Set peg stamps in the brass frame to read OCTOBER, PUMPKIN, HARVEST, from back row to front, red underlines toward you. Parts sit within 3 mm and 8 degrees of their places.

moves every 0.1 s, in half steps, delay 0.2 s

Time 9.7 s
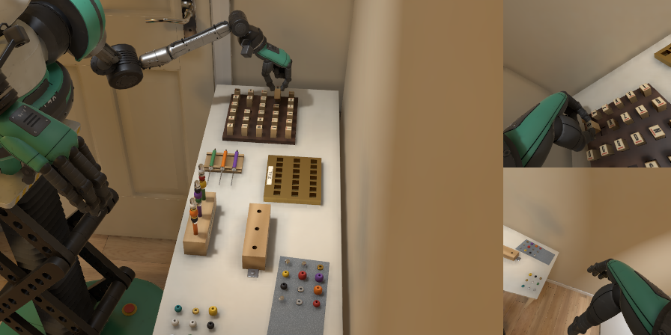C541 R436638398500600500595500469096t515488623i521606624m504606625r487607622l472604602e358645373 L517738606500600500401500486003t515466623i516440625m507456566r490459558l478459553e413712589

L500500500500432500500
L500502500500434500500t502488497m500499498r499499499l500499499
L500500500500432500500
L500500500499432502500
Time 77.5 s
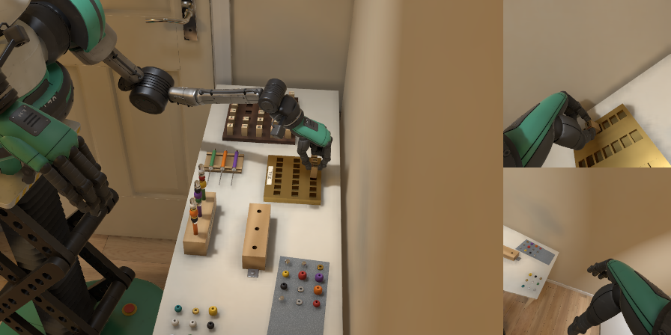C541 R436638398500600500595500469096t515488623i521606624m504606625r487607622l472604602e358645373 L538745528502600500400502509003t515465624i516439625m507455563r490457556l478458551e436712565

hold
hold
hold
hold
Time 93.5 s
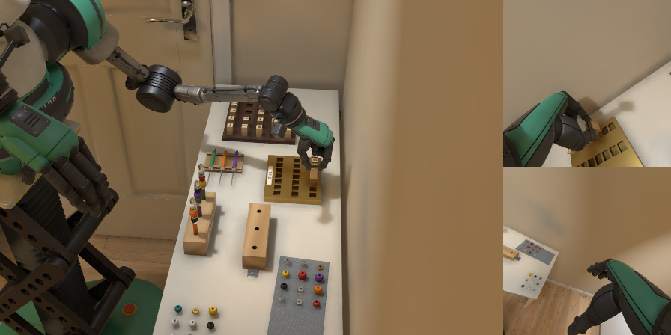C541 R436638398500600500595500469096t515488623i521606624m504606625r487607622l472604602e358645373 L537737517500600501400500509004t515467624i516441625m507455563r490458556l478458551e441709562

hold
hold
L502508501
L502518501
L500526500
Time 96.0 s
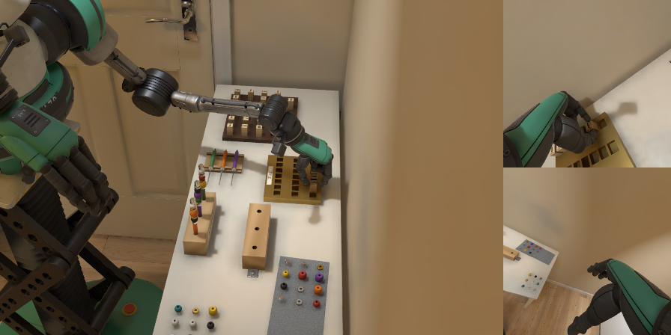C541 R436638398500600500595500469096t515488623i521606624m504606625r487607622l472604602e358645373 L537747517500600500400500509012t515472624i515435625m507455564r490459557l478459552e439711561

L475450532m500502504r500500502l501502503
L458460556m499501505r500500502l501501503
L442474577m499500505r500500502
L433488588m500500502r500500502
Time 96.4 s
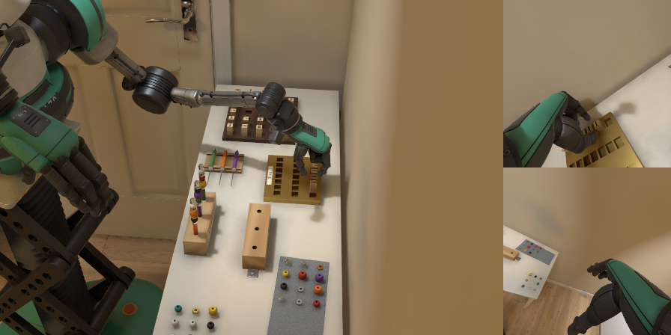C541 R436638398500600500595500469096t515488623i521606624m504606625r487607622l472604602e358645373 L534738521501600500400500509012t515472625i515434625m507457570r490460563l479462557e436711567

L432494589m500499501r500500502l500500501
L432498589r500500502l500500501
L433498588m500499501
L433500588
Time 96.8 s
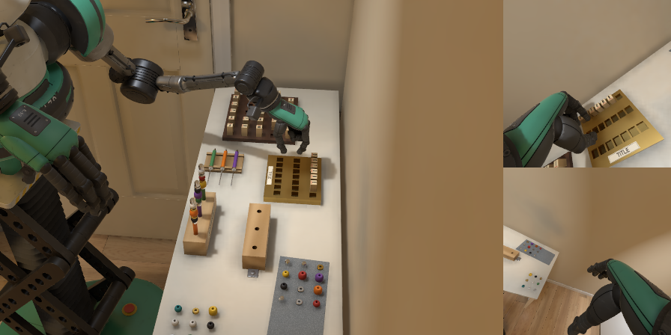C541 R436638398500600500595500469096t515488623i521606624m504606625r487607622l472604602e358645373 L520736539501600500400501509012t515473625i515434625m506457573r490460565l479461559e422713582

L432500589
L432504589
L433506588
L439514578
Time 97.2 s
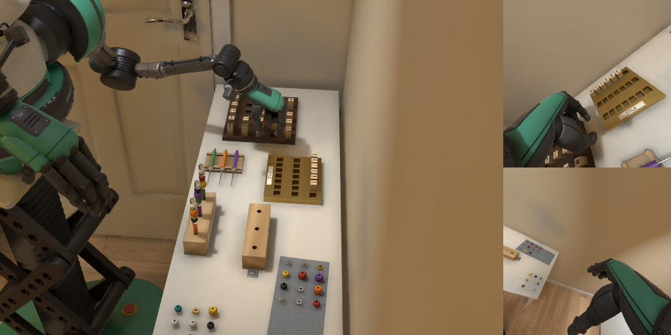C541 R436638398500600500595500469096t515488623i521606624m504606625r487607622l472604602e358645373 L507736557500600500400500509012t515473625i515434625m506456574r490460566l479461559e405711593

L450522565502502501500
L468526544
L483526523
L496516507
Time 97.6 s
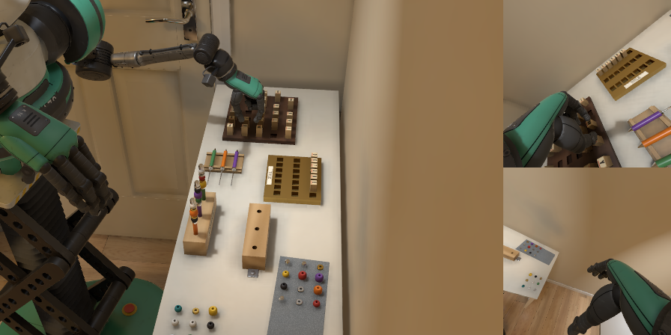C541 R436638398500600500595500469096t515488623i521606624m504606625r487607622l472604602e358645373 L495739572500600500400500510012t515473625i515434625m506456574r490460566l479461559e390709597

hold
hold
hold
L499508502500498500500
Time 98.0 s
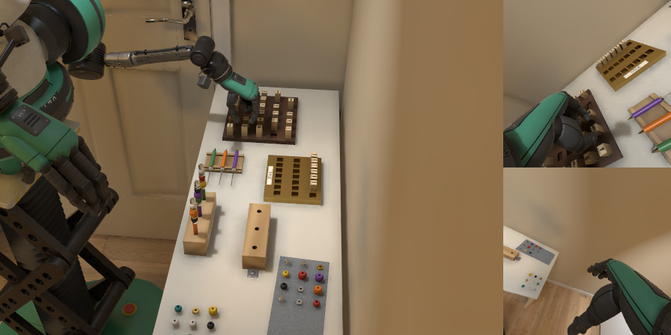C541 R436638398500600500595500469096t515488623i521606624m504606625r487607622l472604602e358645373 L494742574500600500400500510012t515473625i515434625m506456574r490460566l479461559e389709597

L500516504
L501522503500498500500
L500520500
L500518500
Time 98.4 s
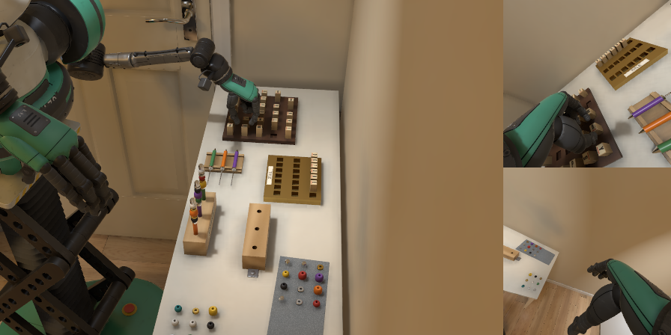C541 R436638398500600500595500469096t515488623i521606624m504606625r487607622l472604602e358645373 L494745574500600500400500509012t515473625i515434625m506456574r490460566l479461559e388709596

L500514500
L500508500
L500504500
hold
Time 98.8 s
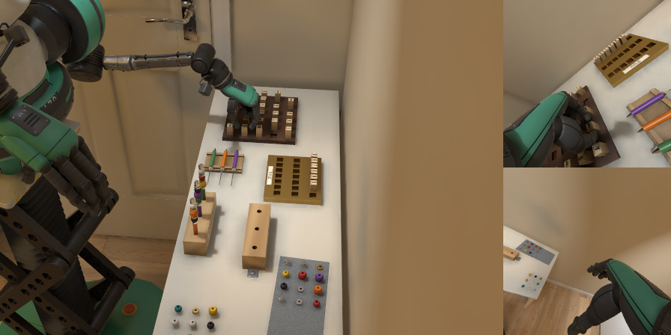C541 R436638398500600500595500469096t515488623i521606624m504606625r487607622l472604602e358645373 L494748574500600500400500509012t515473625i515434625m506456574r490460566l479461559e388710595

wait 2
Lt500494500i500505500
hold
Lt500494500i500505500
Lt500495500i501505500
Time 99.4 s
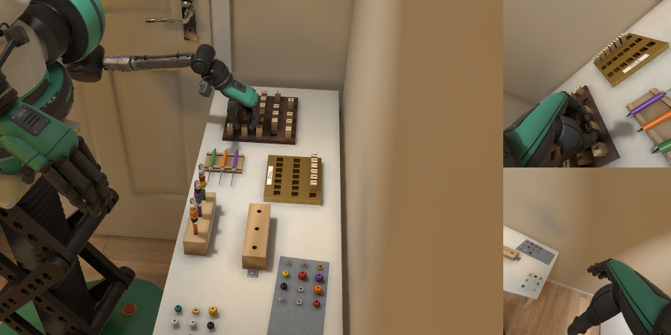C541 R436638398500600500595500469096t515488623i521606624m504606625r487607622l472604602e358645373 L494748574500600500400500508009t515470625i515436626m506456574r490460566l479461559e388710595

Lt500498499i500503499
Lt501493497i501508497m500500498r500500499l500500499
Lt501487495i502512495m500500497r500500497l501500497
Lt501485495i502513495
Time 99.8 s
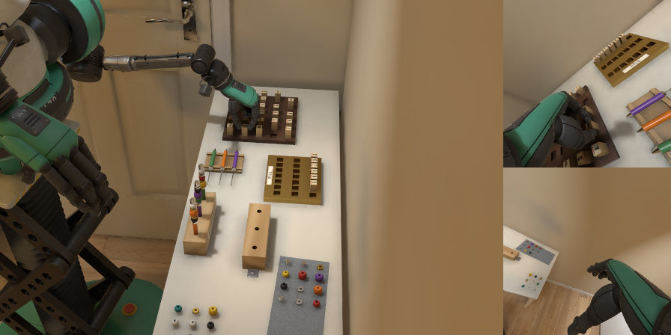C541 R436638398500600500595500469096t515488623i521606624m504606625r487607622l472604602e358645373 L494748574500600500400500508005t515467625i515439626m506456574r490460566l479461559e388710595

L500494500m500500497r500500497l501499497
L500486500m500500497r500500497l501499497
L500468500t502486496m500500497
L498448499m500500497r500500497l500500498
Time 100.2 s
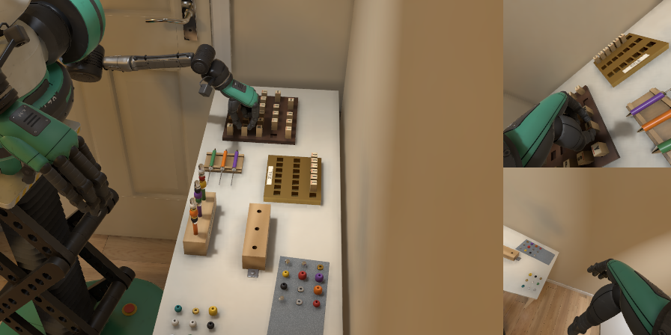C541 R436638398500600500595500469096t515488623i521606624m504606625r487607622l472604602e358645373 L494747574500600500400500508003t515466624i516440625m507456571r490460562l479461556e388709595

L505436492
L515438476m500500497r500499497l500500498
L533452452
L552468424m500500497r499499498l500499498
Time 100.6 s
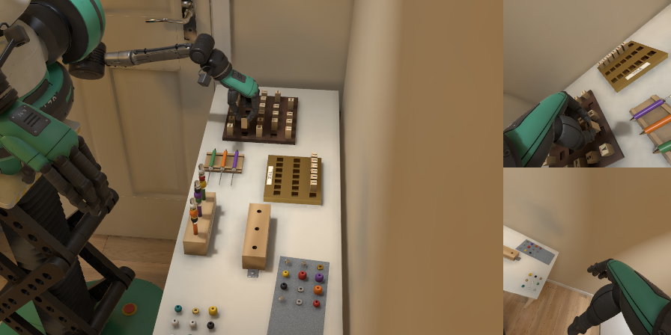C541 R436638398500600500595500469096t515488623i521606624m504606625r487607622l472604602e358645373 L495737573500600500400500508003t515466624i516440625m507456567r491460559l479460554e392708597

L565482408
L569492402m500499497r499499499
L568498399
L568500399498500499500r500499499l500499499
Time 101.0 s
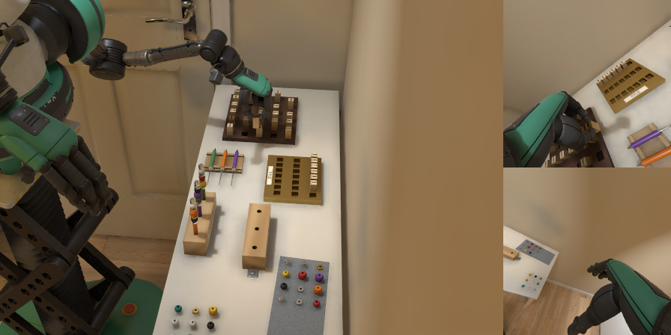C541 R436638398500600500595500469096t515488623i521606624m504606625r487607622l472604602e358645373 L505731557500600501400500508003t515466624i516440625m507456564r490459557l479459551e411709594

L568500399
L568500399
L568504399
L568508399
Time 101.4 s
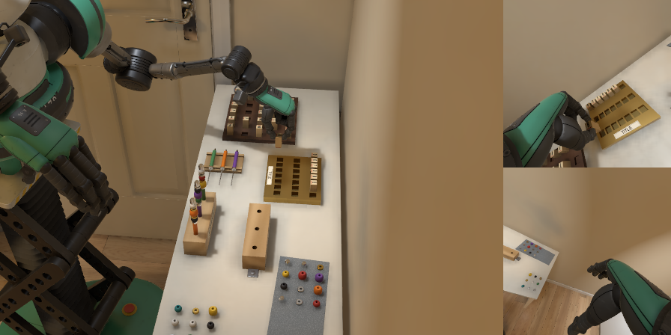C541 R436638398500600500595500469096t515488623i521606624m504606625r487607622l472604602e358645373 L519731537499600501400499508004t515466624i516440625m507455562r490458556l478458551e429710581

L561514406
L551522423
L534528446
L519528470
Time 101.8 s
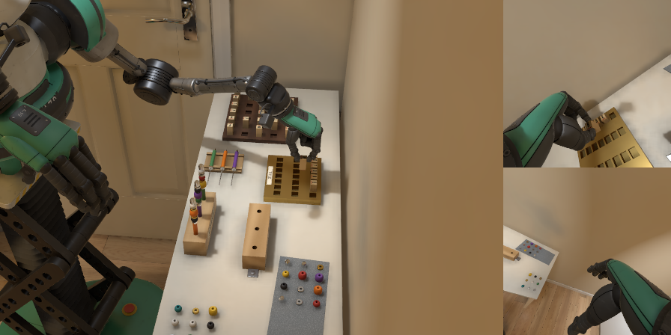C541 R436638398500600500595500469096t515488623i521606624m504606625r487607622l472604602e358645373 L533732518500600501400499509004t515466624i516440625m507455562r490458556l478458551e442708565

L506522487
hold
hold
hold
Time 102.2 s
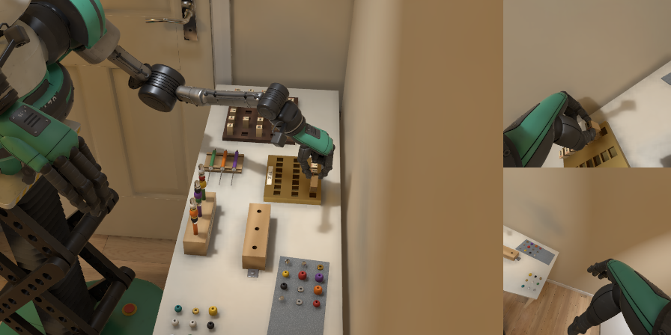C541 R436638398500600500595500469096t515488623i521606624m504606625r487607622l472604602e358645373 L536737512500600501400500509004t515466624i516440625m507455562r490458556l478458551e443708561

L501510503
L501520503
L499528502
L497528501
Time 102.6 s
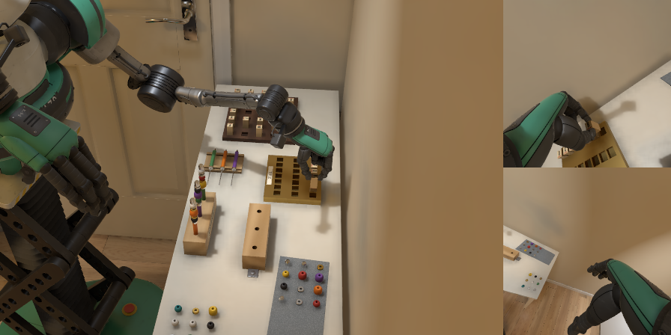C541 R436638398500600500595500469096t515488623i521606624m504606625r487607622l472604602e358645373 L536738512500600501400500509004t515466624i516440625m507455562r490458556l478458551e442709561

L500526500
L500520500
L500516500
L498512499
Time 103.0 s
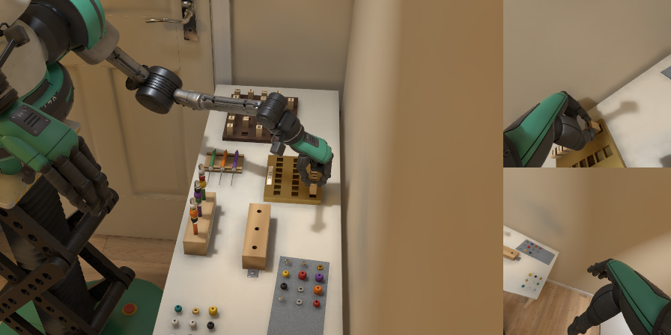C541 R436638398500600500595500469096t515488623i521606624m504606625r487607622l472604602e358645373 L536744512500600501400500509004t515466624i516440625m507455562r490458556l478458551e441709561

L500508500
L500502500
hold
hold
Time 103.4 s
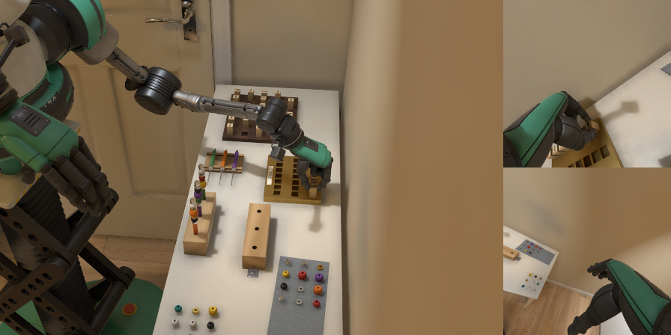C541 R436638398500600500595500469096t515488623i521606624m504606625r487607622l472604602e358645373 L536746512500600501400500509004t515466624i516440625m507455562r490458556l478458551e440710561

hold
L500502500t502490497i502509497r500499500
L500506500t501496499i501503499
L500508500t500501500i500499500r500501500
L500506500r500501500
Lt499502500i499499500
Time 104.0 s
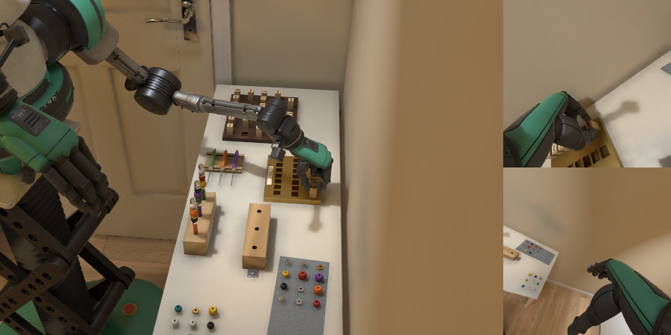C541 R436638398500600500595500469096t515488623i521606624m504606625r487607622l472604602e358645373 L536747512500600500400500509004t515466624i516439625m507455562r490457556l478458551e440710561

Lt500502500i500498500
Lt500504500i500496500
L500494500t500504500m500500501r500500501l500500501
L500480500t500504500m500501505r500500503l501503503
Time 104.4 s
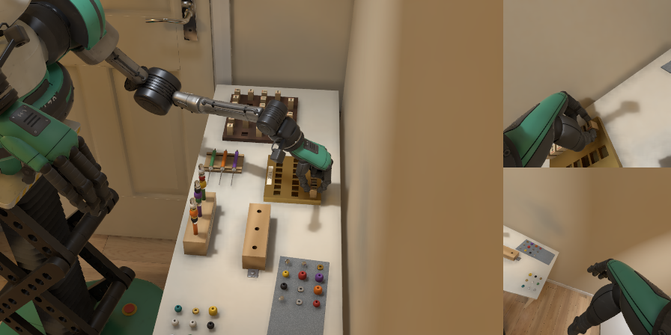C541 R436638398500600500595500469096t515488623i521606624m504606625r487607622l472604602e358645373 L536748512500600500400500509008t515469624i516437625m507455562r490458556l478458551e440710561

L498464503m500502507r500501504l500501504
L492446521m500502508r500501507l501502504
L484436544i499499500m500502504l500500505
L472444579m500501503r500501504
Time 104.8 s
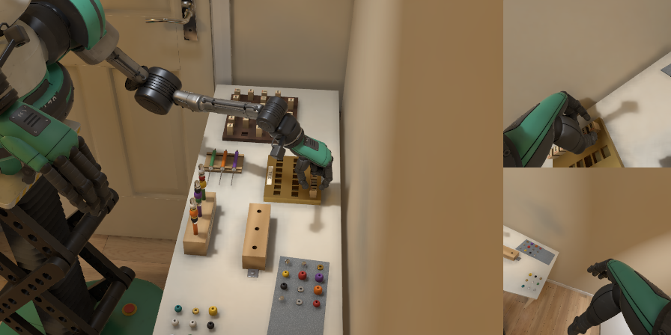C541 R436638398500600500595500469096t515488623i521606624m504606625r487607622l472604602e358645373 L536743513500600500400500509013t515473624i516434625m507457568r490459560l478460554e441709562

L459460606502500501500m499500502r500500502l500500503
L453478624r500500502
L452488628504500500500m500499502
L452494628504500500500l501500501
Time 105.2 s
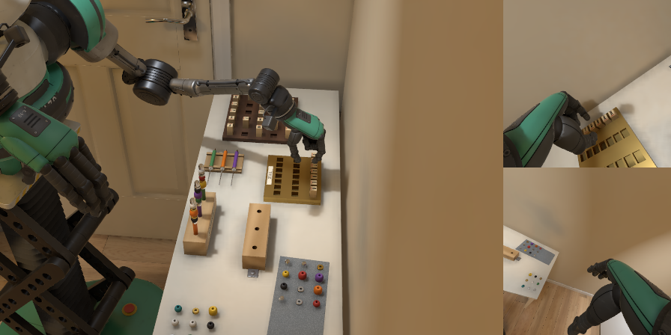C541 R436638398500600500595500469096t515488623i521606624m504606625r487607622l472604602e358645373 L530733530501600501400501508013t515473624i515433625m506458572r490460565l478461558e434710577

L451496627506500502500
L451500627506500502500
L453500627506500502500
L453500627504500500500
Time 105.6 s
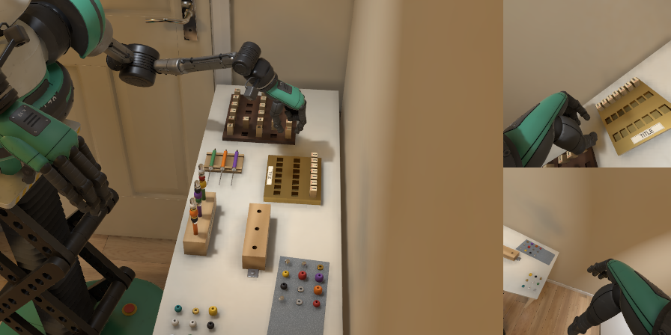C541 R436638398500600500595500469096t515488623i521606624m504606625r487607622l472604602e358645373 L520732556501600504400500508013t515473624i515433625m507457574r490460566l479461559e419707594

L453498627506500499500
L453500627
L453504627506500502500
L453512627
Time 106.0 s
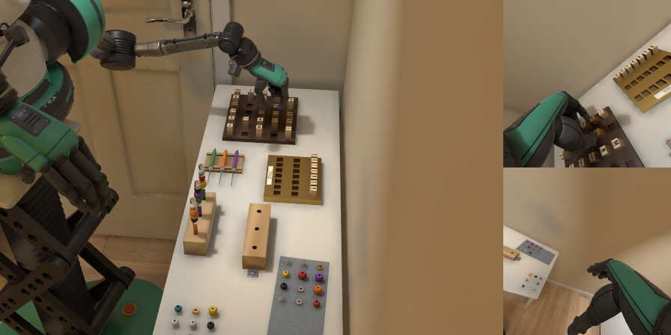C541 R436638398500600500595500469096t515488623i521606624m504606625r487607622l472604602e358645373 L510732582501600507400501509014t515473624i515433625m507457574r490460566l479461559e404703603

L455518620504500500500
L461530603
L470538581
L482538548502500501500
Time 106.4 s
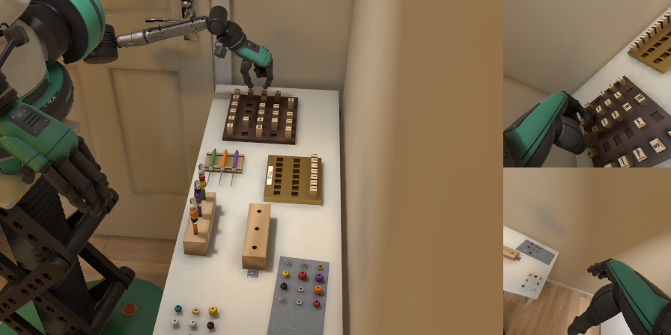C541 R436638398500600500595500469096t515488623i521606624m504606625r487607622l472604602e358645373 L501734607501600509400501509014t515473624i515433625m507457574r490460566l479461559e393702605

L492530521
L498518503
hold
L500500500
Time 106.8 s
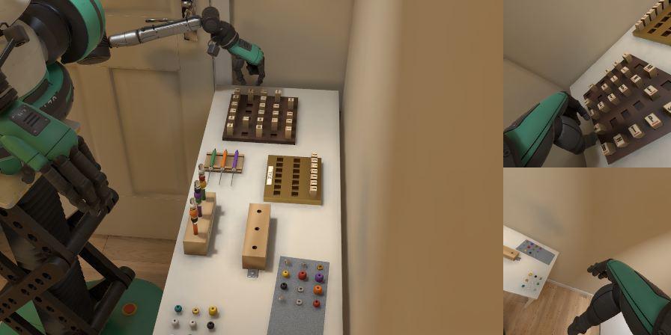C541 R436638398500600500595500469096t515488623i521606624m504606625r487607622l472604602e358645373 L497742616501600510400500509014t515473624i515433625m507457574r490460566l479461559e391702604

hold
L500500500
L503508499
L503516499
L500520500
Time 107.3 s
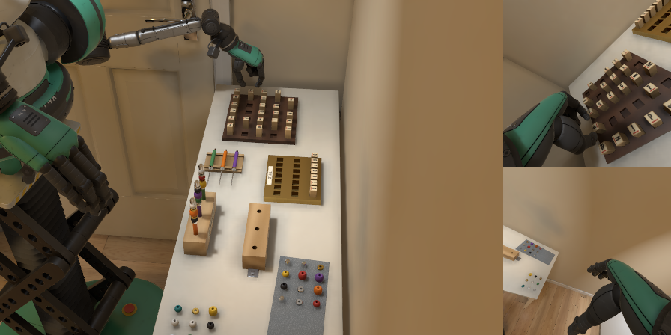C541 R436638398500600500595500469096t515488623i521606624m504606625r487607622l472604602e358645373 L498743616501600510400500509014t515473624i515433625m507457574r490460566l479461559e391702604

L500520500
L500516500
L500512500
L500508500
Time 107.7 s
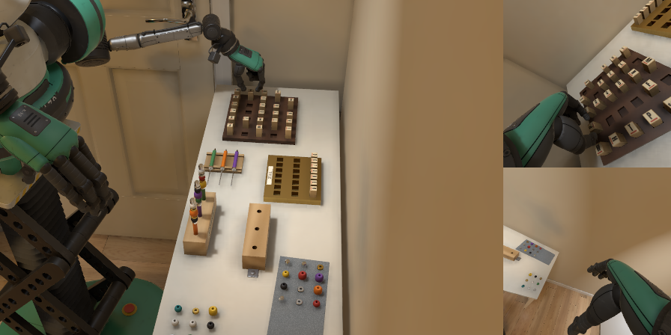C541 R436638398500600500595500469096t515488623i521606624m504606625r487607622l472604602e358645373 L498747616501600510400500509014t515473624i515433625m507457574r490460566l479461559e391703603

L500506500
hold
hold
hold
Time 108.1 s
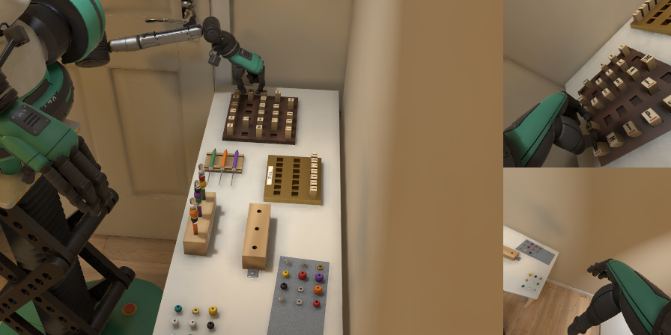C541 R436638398500600500595500469096t515488623i521606624m504606625r487607622l472604602e358645373 L498748616501600510400500509014t515473624i515433625m507457574r490460566l479461559e391703603

Lt500495500i500505500
hold
Li501505500
Lt500496500i501505500
Lt500496500i501505500
Lt500496500i500505500
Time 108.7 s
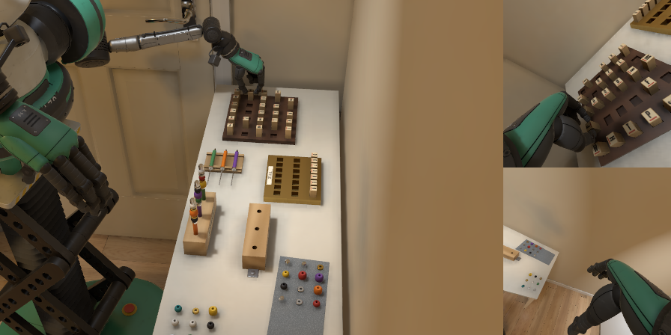C541 R436638398500600500595500469096t515488623i521606624m504606625r487607622l472604602e358645373 L498748616501600510400500509006t515469624i515438625m507457574r490460566l479461559e391703603

Lt500497499i500504499
Lt501492497i501509497m500500498r500500498l500500498
Lt501486495i502514494m500500497r500500497
Li502513495m500500497l500500497
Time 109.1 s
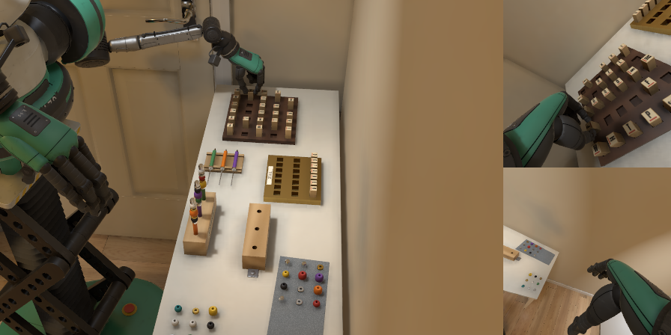C541 R436638398500600500595500469096t515488623i521606624m504606625r487607622l472604602e358645373 L498748616501600510400500509004t515468625i515440626m507457574r490460566l479461559e391703603

L500494500t501485495i502514495m500500497r500500497
L500484500m500500497r500500497l501499498
L500464500m500500497r500500497l501499498
L498440499
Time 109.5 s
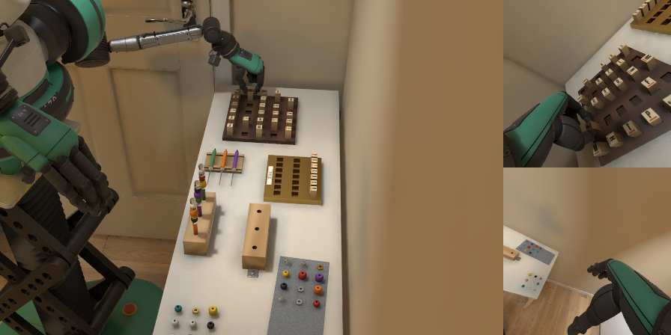C541 R436638398500600500595500469096t515488623i521606624m504606625r487607622l472604602e358645373 L498747616501600510400500509003t515466624i516441625m507457570r490460562l479461556e391703603

L505430484500506500500t502486496m500500497r500500497l500500498
L516436460500514500500
L529452431500528500500m500500497r500499497l500500498
L542470403500544500500
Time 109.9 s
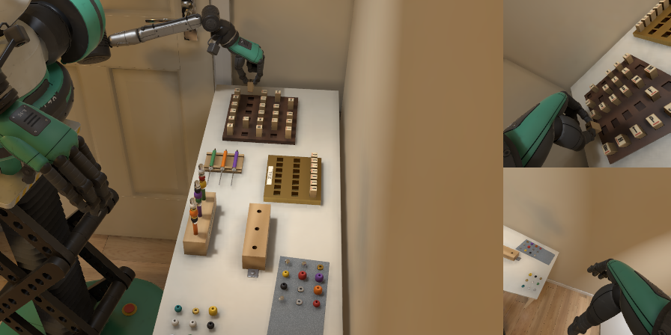C541 R436638398500600500595500469096t515488623i521606624m504606625r487607622l472604602e358645373 L498736614501599510401500511003t515466624i516441625m507457567r490460559l479460554e392701606

L544486393500556500500m500499498l500499498
L541496401500562500500r499499499
L536498414499566502500
L532500423497566501500
